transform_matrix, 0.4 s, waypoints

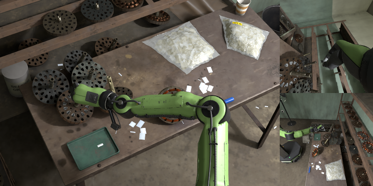R 602 -545 211, 58 -57 -58, 82 40 42, 0, tips 15 36 125, 16 56 126, 6 44 70, -10 40 63. Camera 177 244 1447, 14 -56 -82, -96 -28 3
matrix: 0.011 0.816 0.577 0.602 0.717 0.396 -0.574 -0.545 -0.697 0.421 -0.581 0.211; gripper: 0.000; thumb: 0.015 0.036 0.125; index: 0.016 0.056 0.126; middle: 0.006 0.044 0.070; ring: -0.010 0.040 0.063

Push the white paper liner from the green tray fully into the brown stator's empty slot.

matrix: 0.006 0.820 0.572 0.602 0.719 0.394 -0.573 -0.545 -0.695 0.415 -0.587 0.105; thumb: 0.015 0.041 0.124; index: 0.016 0.052 0.125; ring: -0.010 0.040 0.064
